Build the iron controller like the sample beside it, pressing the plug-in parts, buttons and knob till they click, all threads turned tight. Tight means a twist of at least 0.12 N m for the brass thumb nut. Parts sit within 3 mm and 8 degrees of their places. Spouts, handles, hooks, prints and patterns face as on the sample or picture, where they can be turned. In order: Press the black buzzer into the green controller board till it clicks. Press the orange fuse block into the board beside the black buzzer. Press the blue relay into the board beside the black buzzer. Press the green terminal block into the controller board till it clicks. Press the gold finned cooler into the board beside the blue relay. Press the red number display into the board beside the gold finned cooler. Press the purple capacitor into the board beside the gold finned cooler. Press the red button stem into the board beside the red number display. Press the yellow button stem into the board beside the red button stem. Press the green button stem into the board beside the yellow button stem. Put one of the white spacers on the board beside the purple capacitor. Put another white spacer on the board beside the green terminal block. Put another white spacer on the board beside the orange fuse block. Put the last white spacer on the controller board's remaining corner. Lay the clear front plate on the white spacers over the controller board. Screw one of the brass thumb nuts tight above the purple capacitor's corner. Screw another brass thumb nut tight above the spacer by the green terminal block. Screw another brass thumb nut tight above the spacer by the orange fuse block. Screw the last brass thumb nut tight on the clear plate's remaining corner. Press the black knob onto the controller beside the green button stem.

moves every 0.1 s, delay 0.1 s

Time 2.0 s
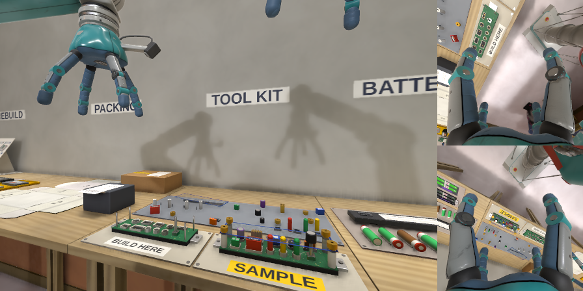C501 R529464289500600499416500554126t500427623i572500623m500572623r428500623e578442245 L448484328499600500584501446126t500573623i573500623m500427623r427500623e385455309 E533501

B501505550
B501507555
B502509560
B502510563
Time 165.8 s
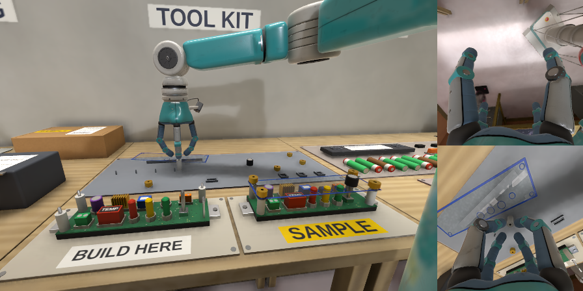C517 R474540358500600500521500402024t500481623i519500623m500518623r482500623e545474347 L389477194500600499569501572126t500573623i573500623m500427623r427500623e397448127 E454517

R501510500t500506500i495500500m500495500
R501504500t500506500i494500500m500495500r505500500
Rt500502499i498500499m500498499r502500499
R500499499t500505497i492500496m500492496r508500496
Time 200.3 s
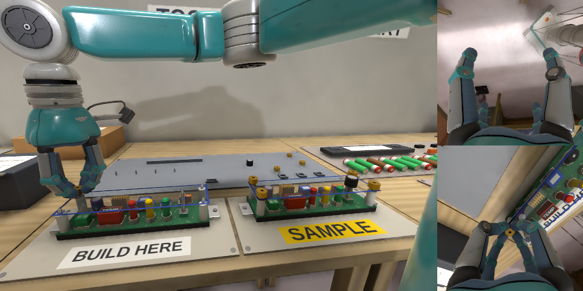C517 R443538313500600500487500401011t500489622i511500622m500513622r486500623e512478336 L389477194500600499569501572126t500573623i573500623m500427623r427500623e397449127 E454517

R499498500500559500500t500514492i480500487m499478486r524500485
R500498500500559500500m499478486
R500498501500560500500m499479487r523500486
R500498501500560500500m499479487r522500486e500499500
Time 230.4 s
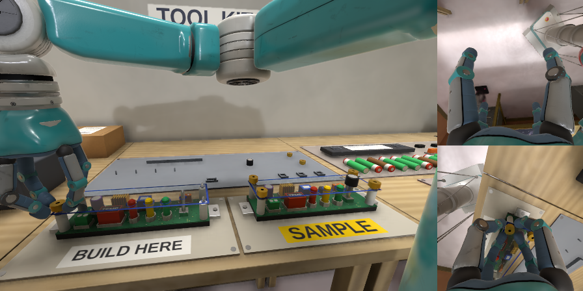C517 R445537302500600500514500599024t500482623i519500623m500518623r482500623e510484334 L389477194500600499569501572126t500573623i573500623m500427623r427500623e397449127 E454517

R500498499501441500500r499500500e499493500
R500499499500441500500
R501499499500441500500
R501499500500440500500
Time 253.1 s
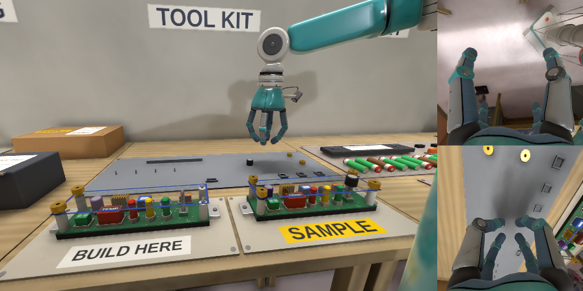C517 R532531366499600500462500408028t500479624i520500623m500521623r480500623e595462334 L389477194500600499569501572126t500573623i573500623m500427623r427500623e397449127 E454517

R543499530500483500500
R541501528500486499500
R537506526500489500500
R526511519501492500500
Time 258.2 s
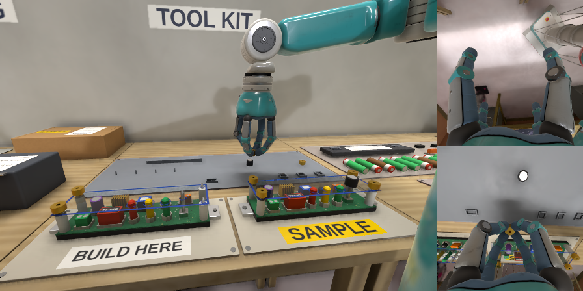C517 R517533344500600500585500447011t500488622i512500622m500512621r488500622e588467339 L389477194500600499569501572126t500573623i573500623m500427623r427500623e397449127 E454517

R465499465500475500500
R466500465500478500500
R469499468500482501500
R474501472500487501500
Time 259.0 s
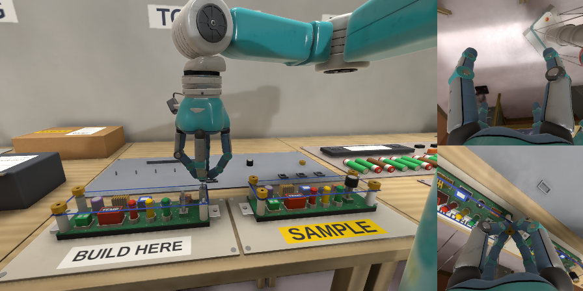C517 R493535319500600500600500497011t500488622i512500622m500512621r488500622e560479347 L389478194500600499570501572126t500573623i573500623m500427623r427500623e397449127 E454517

hold
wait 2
R501500500
hold
R501499500
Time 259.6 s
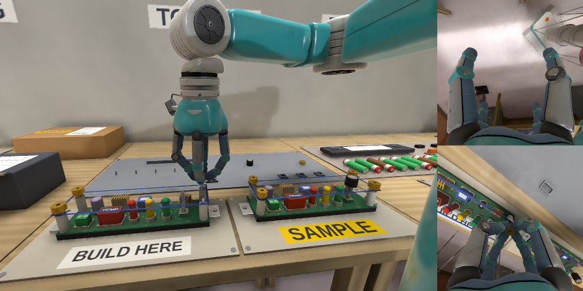C517 R492535319500600500600500496011t500488622i512500622m500512621r488500622e559479347 L389478194500600499569501572126t500573623i573500623m500427623r427500623e397449127 E454517

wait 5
R501499499
R501500498i487499492m499488494r514499493
R500502499
R500503499
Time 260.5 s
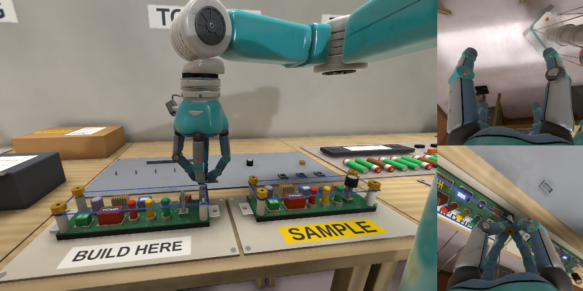C517 R492535319500600500600500496011t500488622i512500622m500512622r488500622e559479347 L389478194500600499569501572126t500573623i573500623m500427623r427500623e397449127 E454517

R501502500
R501502500i487499492m499487493r514499492
hold
R501501499i486499492m499486492r515499491
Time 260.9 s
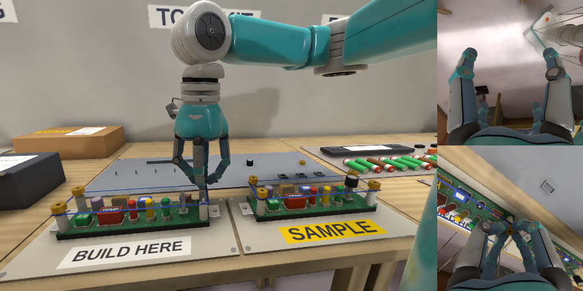C517 R492537319500600500600500496011t500488622i512500621m500512622r488500622e559480347 L389478194500600499569501572126t500573623i573500623m500427623r427500623e397449127 E454517

Rt500511493i484499490m499484490r517499489
Rt500513492i481499488m499482489r519499487
Rt500514492i480499488m499482489r520499488
Ri480499488m499482489r520499488
R501499500500504500500i480499488m499482489r519499488
R501499500500524500500i480499488m499482489r520499488
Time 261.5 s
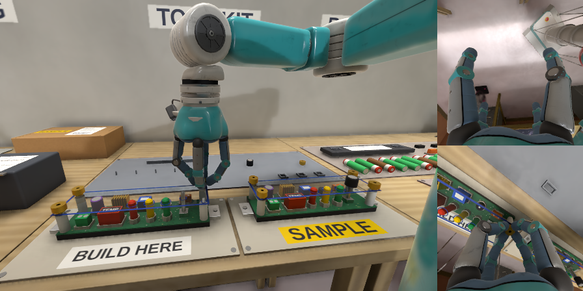C517 R492537319500600500600500496010t500488622i512500621m500512621r488500621e559481347 L389478194500600499569501572126t500573623i573500623m500427623r427500623e397449127 E454517

R501499499500546500500i481499488m499482489r520499488
R501499500500556500500i481499488m499482489r520499488
R501499500499558501500i481499487m499482489r520499487
R501499500500558501500t500513492i481499488m499482489r520499487e501500500
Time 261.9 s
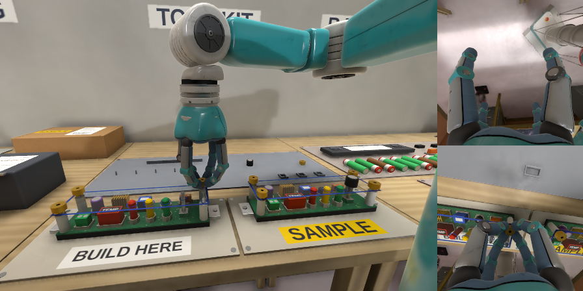C517 R492537319500600500582500443010t500488622i512500621m500512621r488500622e559482347 L389478194500600499569501572126t500573623i573500623m500427623r427500623e397449127 E454517

R501499500500558500500i481499488m499482489r520499487
R500498500500558500500i481499488m499482489r520499487
R500499500500558500500i481499488m499482489r520499487
R501499500500558501500i481499488m499481488r520499487
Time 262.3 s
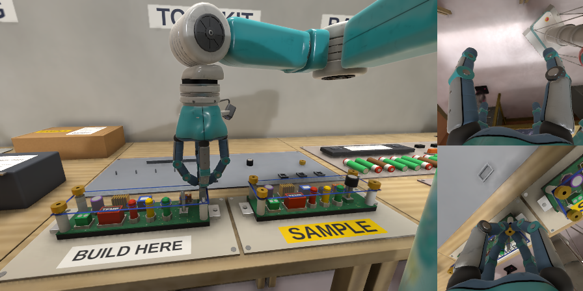C517 R492537319500600500509500400010t500488622i511500621m500512621r488500622e559482347 L389477194500600499569501572126t500573623i573500623m500427623r427500623e397449127 E454517

R501498500500558501500t500511494i484499491m499485491r517499490
R501498500499558500500t500508495i488498493m499488493r514499492
R501499500499558500500t500510495i485499492m499485492r516499491
R501499500500558500500t500511494i483499490m499483490r518499489
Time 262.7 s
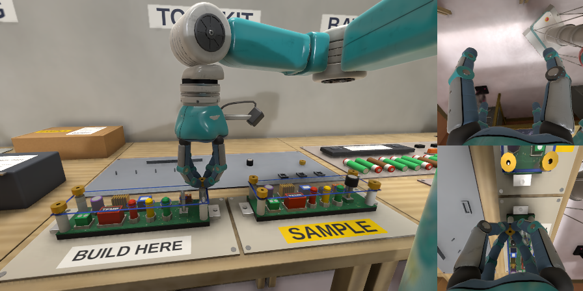C517 R492537319500600500429500429011t500488621i512500622m500512622r488500622e559484347 L389477194500600499569501572126t500573623i573500623m500427623r427500623e397449127 E454517

R501499500500558500500t500513492i480499487m499480488r520499487
R501499500500558501500i480499487m499480488r520499487
R501499500500558501500i480499487m499480488r520499487e502500500
R501498500500558500500i480499487m499481488r520499487
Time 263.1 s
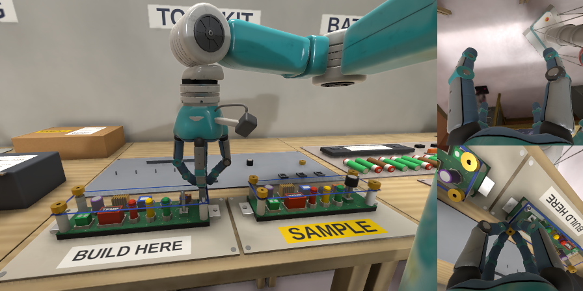C517 R492537319500600500400500509010t500489621i512500622m500512622r488500621e559485347 L389477194500600499569501572126t500573623i573500623m500427623r427500623e397449127 E454517

R501498500500558500500i480499487m499481488r520499487
R501499500500558500500i480499487m499481488r520499487
R501498500500558501500i480499487m499481488r520499487
R501498500500558501500i480499487m499481488r520499487
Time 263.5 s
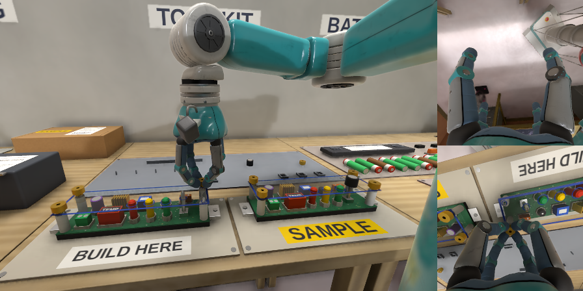C517 R492537319500600500443500582010t500489621i512500622m500512621r489500621e559486347 L389477194500600499569501572126t500573623i573500623m500427623r427500623e397449127 E454517

R501499500500558500500t500510495i485499491m499485492r515499491
R501498500500558500500t500503498i494500497m500495497r505500497
R501498500500554501500t500499500i501500500m500501500r499500500
R501499500500534501500t500498500i502500500m500502500r498500500
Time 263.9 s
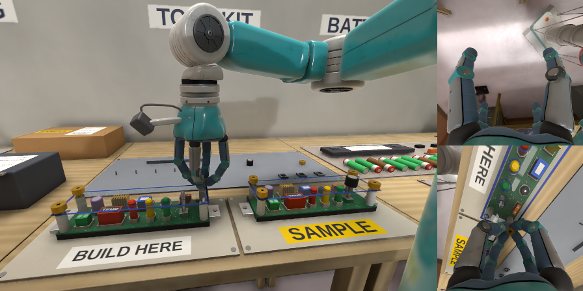C517 R492537319500600500526500597011t500488622i512500622m500512621r488500622e559488347 L389477194500600499569501572126t500573623i573500623m500427623r427500623e397449127 E454517

R501499500500512500500t500497500i503500500m500503500r497500500
Rm500503500
R501498500500496500500t500499499m500502500
R501497499500475500500
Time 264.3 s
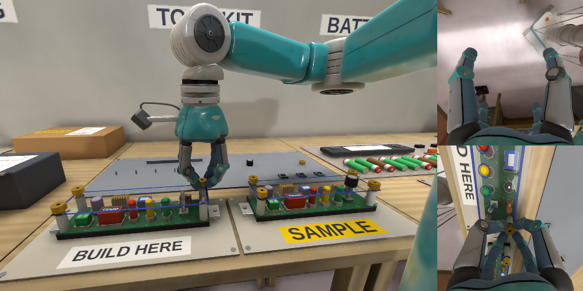C517 R492537319500600500554500584017t500485622i515500622m500515622r485500622e559489346 L389477194500600499569501572126t500573623i573500623m500427623r427500623e397449127 E454517

R500496499500453500500i501500500
R500496499500443500500
R500497500500441500500e500492501
R500498500501441500500t500498501i501500501m500502501r498500501
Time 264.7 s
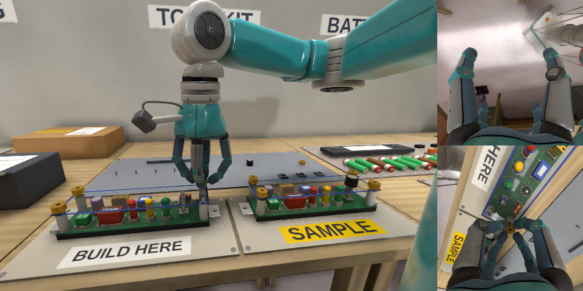C517 R492536319500600500498500600018t500485621i516500622m500516622r484500622e559487347 L389477194500600499569501572126t500573623i573500623m500427623r427500623e397449127 E454517

R500498500501441500500i502500501r497500501
R501499499500441499500t500497502m500503501
R501499500500441499500i502500500m500502501
R500499500500441500500
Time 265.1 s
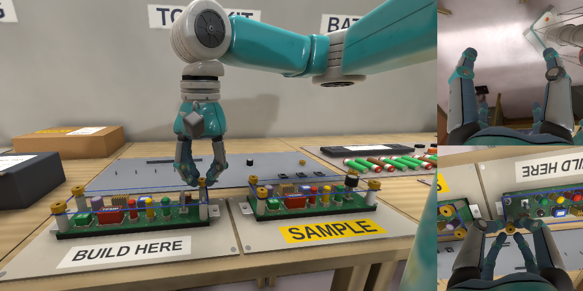C517 R492536319500600500421500562021t500483622i517500623m500517622r482500623e559485347 L389477194500600499569501572126t500573623i573500623m500427623r427500623e397449127 E454517

R500498499500441500500t500499500i501500500
R501498499501440500500r499500500
R501499500501440500500
R500499500501441499500
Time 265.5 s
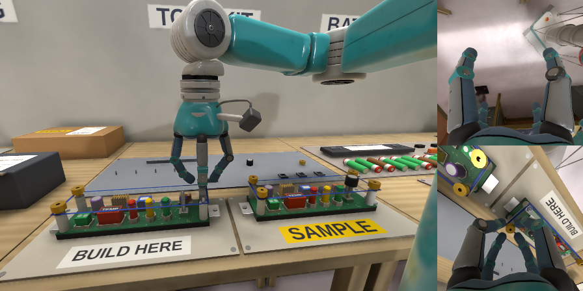C517 R492536319500600500403500477024t500481623i519500623m500519623r482500623e559484347 L389477194500600499569501572126t500573623i573500623m500427623r427500623e397449127 E454517

R500499499500441499500
R500499499500441499500
R501499500500441500500e500493500
R501499500500441500500
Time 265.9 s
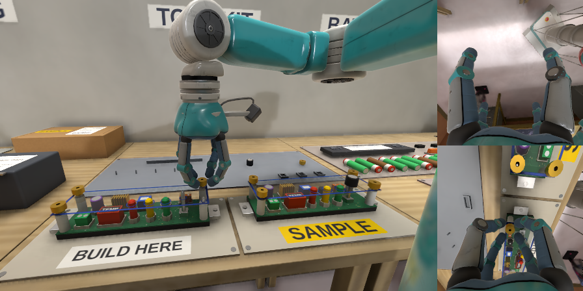C517 R492536319501600500457500410025t500481623i519500623m500519623r481500623e559483347 L389477194500600499569501572126t500573623i573500623m500427623r427500623e397449127 E454517

R501498500501441500500
R500499499501440500500
R500499499500440500500
R500500499500441500500
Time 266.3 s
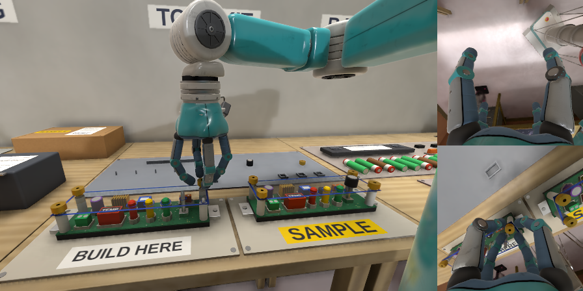C517 R492536319500600500543500410025t500481623i519500623m500519623r481500623e559481347 L389478194500600499569501572126t500573623i573500623m500427623r427500623e397449127 E454517

R501500500500441500500t500504500i497500500m500496500r503500500
R501501500501441499500i496500500m500495500r504500500
R500502500501445500500t500505500m500495500
R500501500500465500500t500505500i496500500m500495500r504500500
